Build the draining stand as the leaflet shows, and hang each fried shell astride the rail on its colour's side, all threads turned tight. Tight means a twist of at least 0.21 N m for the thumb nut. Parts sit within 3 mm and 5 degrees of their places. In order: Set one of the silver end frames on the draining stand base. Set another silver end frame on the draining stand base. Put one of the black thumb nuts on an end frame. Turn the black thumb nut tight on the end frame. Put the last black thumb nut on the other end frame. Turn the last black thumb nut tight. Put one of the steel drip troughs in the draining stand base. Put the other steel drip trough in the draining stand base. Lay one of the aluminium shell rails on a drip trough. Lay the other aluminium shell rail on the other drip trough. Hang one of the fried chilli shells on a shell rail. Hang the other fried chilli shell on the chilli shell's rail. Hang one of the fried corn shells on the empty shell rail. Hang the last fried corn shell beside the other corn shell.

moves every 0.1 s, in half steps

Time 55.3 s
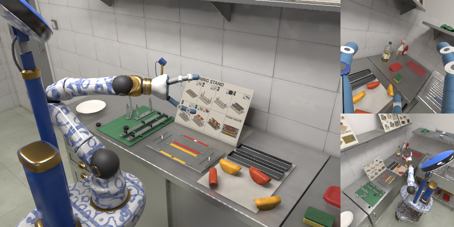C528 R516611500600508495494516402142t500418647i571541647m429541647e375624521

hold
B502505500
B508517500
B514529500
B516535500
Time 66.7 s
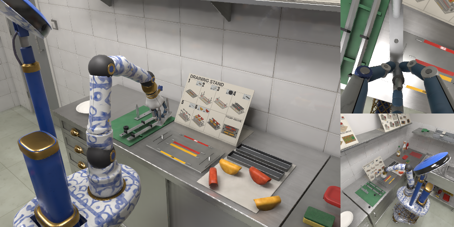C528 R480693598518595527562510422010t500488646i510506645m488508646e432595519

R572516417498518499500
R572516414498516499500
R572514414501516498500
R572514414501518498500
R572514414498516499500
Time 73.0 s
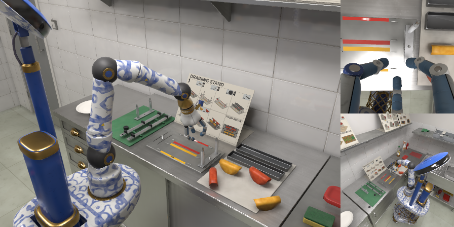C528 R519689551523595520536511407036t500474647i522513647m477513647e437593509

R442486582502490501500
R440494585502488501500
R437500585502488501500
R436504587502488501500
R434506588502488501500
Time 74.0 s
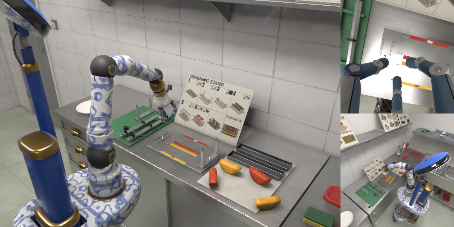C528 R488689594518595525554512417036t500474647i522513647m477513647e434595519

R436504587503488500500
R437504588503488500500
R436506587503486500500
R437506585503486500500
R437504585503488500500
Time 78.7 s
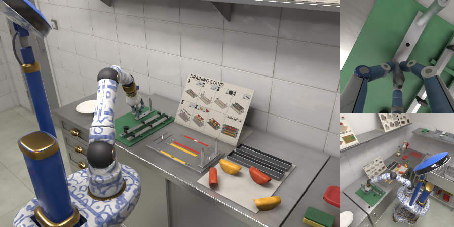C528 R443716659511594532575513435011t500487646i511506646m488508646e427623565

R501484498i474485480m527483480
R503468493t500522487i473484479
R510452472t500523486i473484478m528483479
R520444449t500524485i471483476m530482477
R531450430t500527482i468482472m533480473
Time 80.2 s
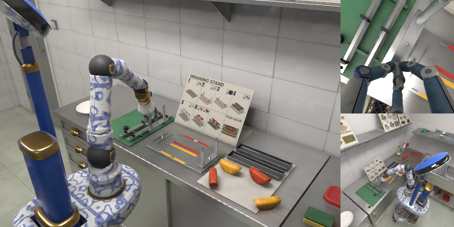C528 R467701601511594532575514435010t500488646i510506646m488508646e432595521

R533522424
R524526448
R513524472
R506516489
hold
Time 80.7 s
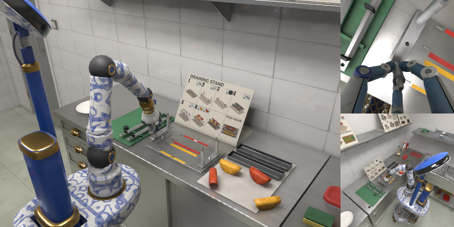C528 R471707591510594532575514435010t500488646i510506646m488508646e433594517

hold
hold
R500500500498502499500
R499502502497504497500
R499504502495504496500
R500504500494504495500t500528481i466481468m534478470
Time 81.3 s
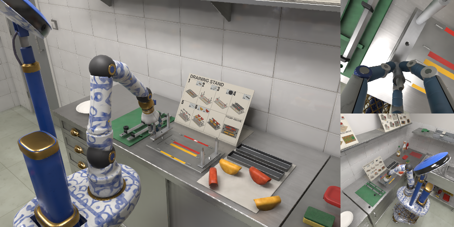C528 R471707591512595530574512434010t500488646i510506646m488508646e433595519

R500504500
R500504500
R498504499
R498506499
R500508500
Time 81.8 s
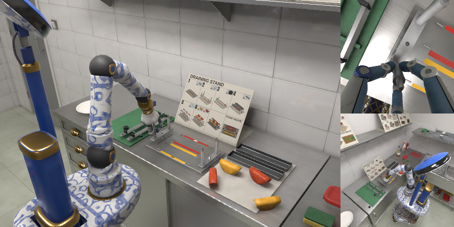C528 R471709591514595527573509432010t500488646i510506646m488507646e433595520

R500510500
R500510500
R500510500
R500508500
R500508500
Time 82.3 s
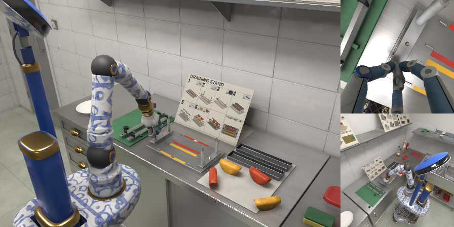C528 R471712591514595527573509432010t500488646i510506646m488507646e434596522

R501508498
R501510498
R500510500
R500510500
R500506500
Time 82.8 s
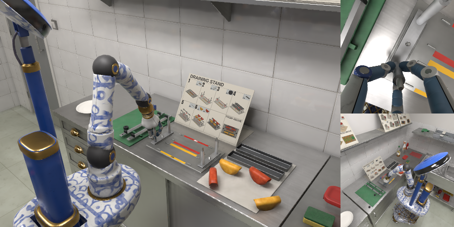C528 R471715591514595527573509432010t500488646i510506646m488507646e435596524

R500498500
hold
hold
hold
hold
hold
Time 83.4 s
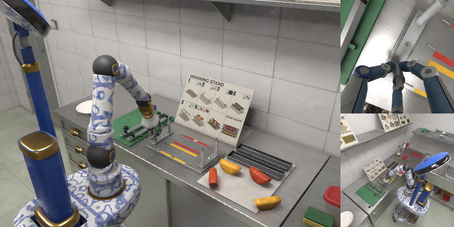C528 R471715591514595527573509432010t500488646i510506646m488507646e435596524

R500500500t500525485i470482474m530480476
Rt500511494i486492491m514491492
R500500497t500499500i500500501m500500501
Rt500499500i501501500m499500500
Rt500499500m499501500
Rt500499499i501501499m498501499
Rt500496499i503502499m496502499
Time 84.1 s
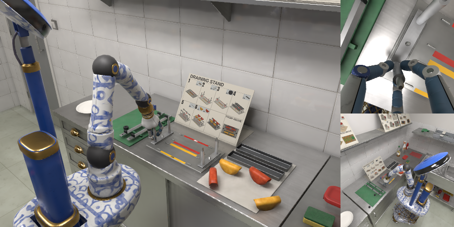C528 R471715591514595527573509432015t500485646i513507646m486509646e435596524

R500500500t500489500i510506500m490505500
Rm493504501
Rt500494501
hold
hold
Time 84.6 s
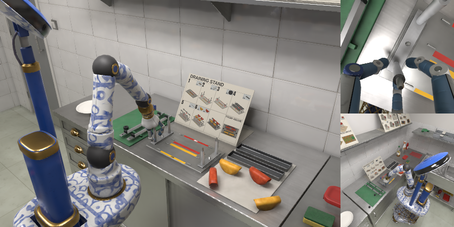C528 R471715591514595527573509432036t500474647i523513646m478513647e435596524

R500484500t500495500i504502500m496502500
R500466500
R495442503
R490426510t500499500m498501500
R473424524497500500500
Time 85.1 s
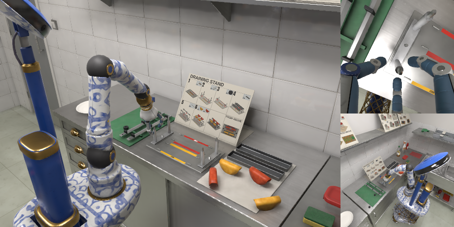C528 R470704592514595527573509432045t500469647i526515646m474515647e431594517

R456436539495500503500
R439456556488500506500
R428478568484500507500
R421498573483498509500
R419510576481498511500
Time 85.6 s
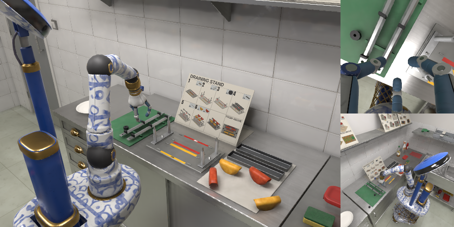C528 R451695608508599515573504432045t500469647i526515646m474515647e429596525

R420518574481498511500
R421526573484498510500
R426536566485498509500
R434546560488498508500
R448558548493500505500
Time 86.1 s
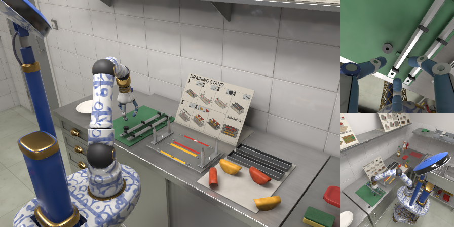C528 R432704626501600500574500433045t500469647i526515646m474515647e427608549

R461564536
R477556520502500501500
R492540507
R500520500
hold
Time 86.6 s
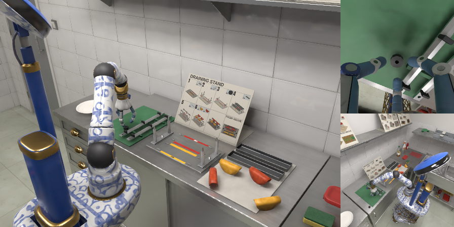C528 R428715629500600500574500432045t500469647i526515646m474515647e426614557

R500500500
hold
R500502500
R501516498
R501530498
R500536500
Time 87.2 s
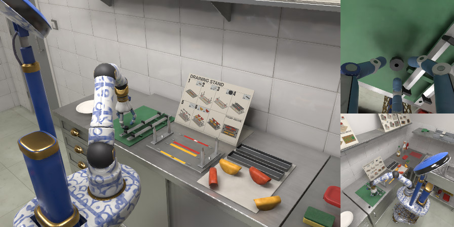C528 R428719629500600500574500432045t500469647i526515646m474515647e426615558

R500534500
R500522500
hold
hold
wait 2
Rt500503500i498499500m503498500
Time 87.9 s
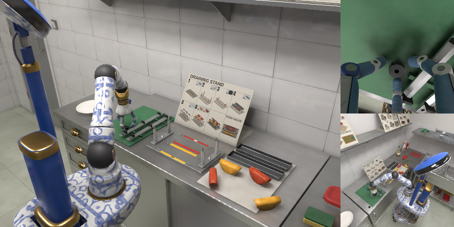C528 R428723629500600500574500432045t500469647i526515646m474515647e426617560

Rt500505500i496498500m505497500
Rt500505500
Rt500505500i496498500m505497500
Rt500505500i496498500m505497500
Rt500505500i496498500m505497500
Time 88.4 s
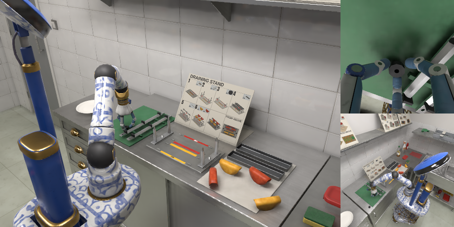C528 R428723629500600500574500432030t500478647i521512646m481511647e426617560

Rt500505500i496498500m505497500
Rt500501500i496498500m501499500
Rt500499499i496498500
Rt500504499i497498499m505497498
Rt500511496i491495495m513492494
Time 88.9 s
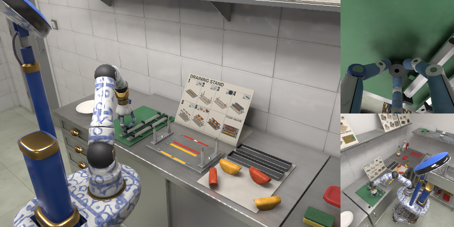C528 R428723629500600500574500432026t500478647i518510647m482510647e426617560

Rt500514495i487492493m517490491
R501498498i487492493
R501484498i487493493
R501468498
R509446495
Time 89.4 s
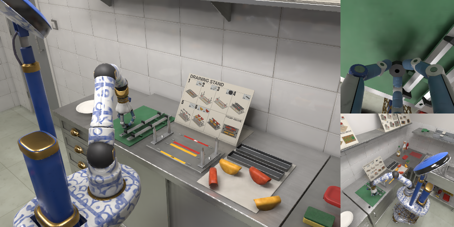C528 R428718629500600500574500432023t500481647i517509646m483510647e426616558

R519430489
R536426480t500513494i486493493m516489491
R551430474t500514493i484492491m518487489
R566440466t500516492i482491490m520486487
R577450459i481491490m521486487
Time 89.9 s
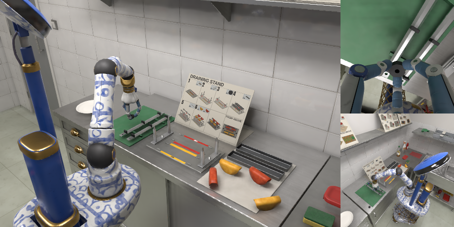C528 R441701622500600501574501432023t500481646i517509646m483510647e429608548

R586462456
R592470453
R593478451t500514494i484492492m518488490
R593486451t500511495i487494494m515489492
R592498453m516489491
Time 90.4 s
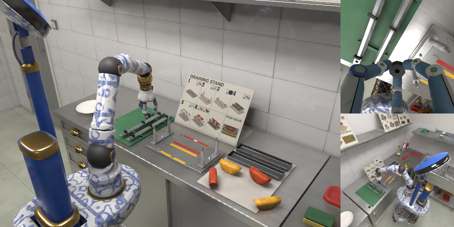C528 R465695610500600501574501432023t500481646i517510646m483510647e436603539

R588514455
R575536460
R559556471
R535568482t500512494i486493493m517488490
R518572491t500514494i484492492m519487489
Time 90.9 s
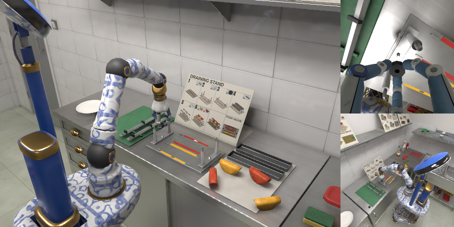C528 R480708601499600500574500432023t500481646i517510646m483510647e443605540

R505558497t500515493i482491491m521486488
R501540498501498498500t500516493i482491490m522486487
R500520500t500516492
Rt500511495i488494494m516489491
hold
hold
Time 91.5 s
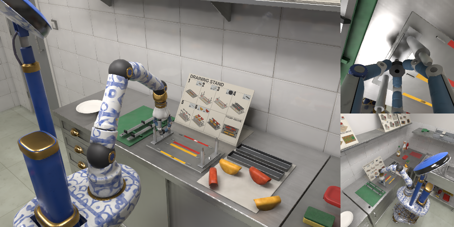C528 R480715601500600500574500433023t500481646i517510646m483510647e445607543

R498502499
R500506500497502503500
R500508500
R500510500
R500508500
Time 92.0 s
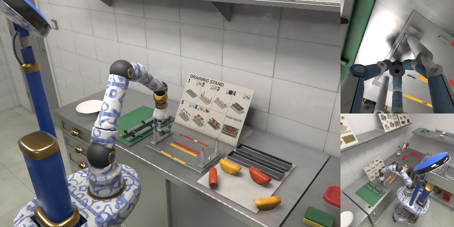C528 R480717601499600499574501432023t500481646i517510646m483510647e446608544

R500508500
R500508500
R500510500
R500508500
R500508500
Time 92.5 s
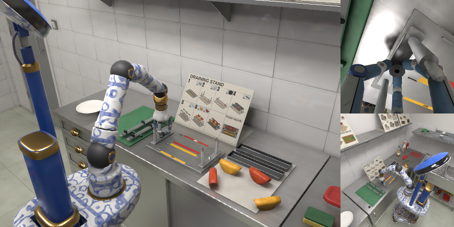C528 R480719601499600499574501432023t500481646i517510646m483510647e446609545

R500506500
R502504501t499512495i486494494m517488490
Rt499514494i484493492m519487489
Rt499515493i483492491m521486487
Rt499516492i482491490m522486486
R500500500
Rt499516493m522486487
hold
hold
R500500500
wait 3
R502502501505500504500t499511495i487494494m516490492
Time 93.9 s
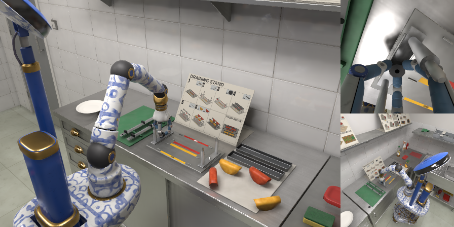C528 R480719601498600500574501432023t500481646i516510646m483510647e446609545

R503502500508500509500t500503499i496498499m505497498
R504502498513500513500t500499500i501500500m499500500
R506500499516500515500t500499500i501501500m499500500
R504500498516500513500t500499500i502501500m499501500
R507500498512500510500t500498500i502501500m499501500
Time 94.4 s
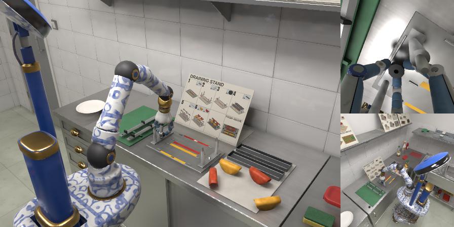C528 R481719601488599511573516433028t500478647i518511646m480511647e451608541

R527504496t500495499i504503500m496503499
R542506498t500495499i504502500
R522500520t500497499
R487492538i502501501m499501500
R455490528t500502499
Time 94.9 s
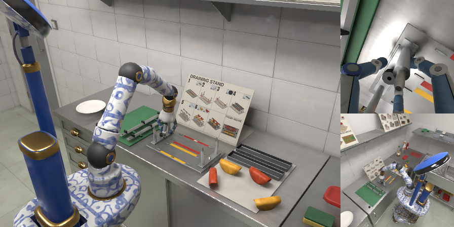C528 R485719605486598513572519434040t500472646i522513646m476518647e455611542

R440492501t500502500m502495499
R450498470502500501500m502487499
R476504450m504485499
R518510448m502494499
R544512461i493500498
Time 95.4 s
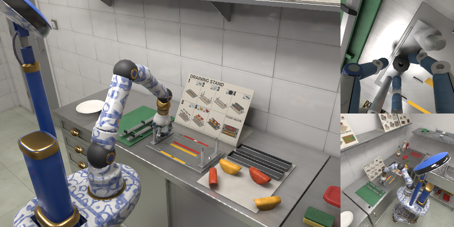C528 R479720597486598514573519434039t500474646i528513648m478511646e451606537

R552508499i490500498m499501500
R548502533i496501499
R524498553t500509498i499502500
R487492551t500511497m499501500
R453488527t500504499
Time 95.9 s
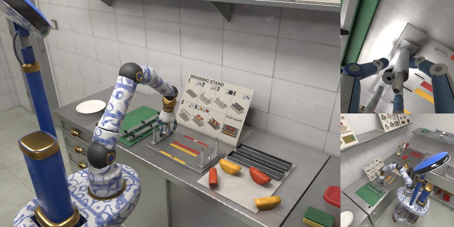C528 R484719605486598513573519434040t500475646i523513646m476522647e455611543

R440490501t500500501
R451498471m502490499
R476504450t500499500m504488498
R518510448m502494499
R546514462i492500499m499497500
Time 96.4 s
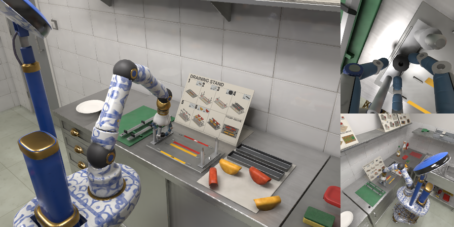C528 R479720597486598513573519434039t500474646i528513647m478512646e451606538

R552508499i490500499m499500501
R546502535i496500500
R526496554t500509498i499501500
R490492551t500511498i500501500
R455488528t500504499
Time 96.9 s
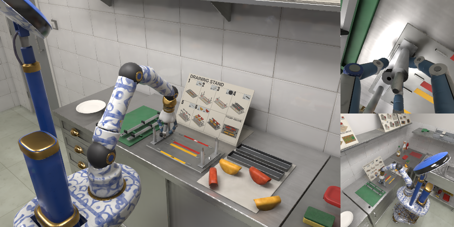C528 R484719605486598513573519434040t500475646i523513647m476522648e455611543

R439492500t500499500
R450498470t500498500m501489499
R476504450m503487498
R518510448m501494498
R546512462i492500498m499497499
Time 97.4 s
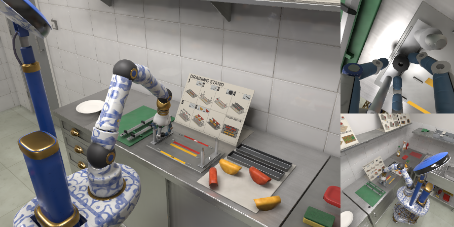C528 R479720597486598513573519434039t500473646i528512648m478512646e450606538

R552508499i490500498m499500501
R546502535i496501499
R524498553t500509498i499502500
R490492551t500511498
R453488529t500504499
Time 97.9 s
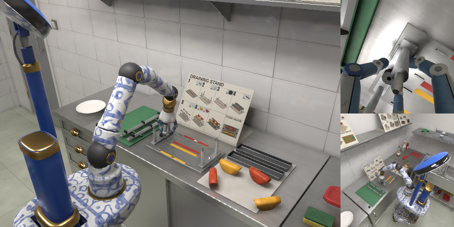C528 R484720605486598513572519434040t500475646i523513646m476521648e454611543

R440490501t500500501
R450498470t500498500m500487498
R476504450m502485497
R517510450m502495499
R540512463i493500499
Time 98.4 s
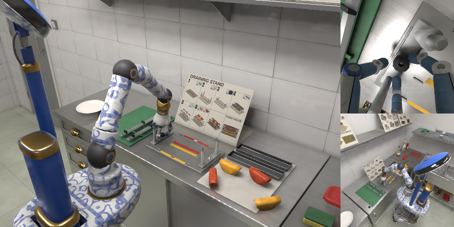C528 R478720598486598514573519434041t500473646i532512648m478512646e450606538

R528504500i490500499m499501501
R507496533t500501500i496500499
R498496534t500504499i498501500
Rt500503500i500501500m500501500
R499498502t500501500
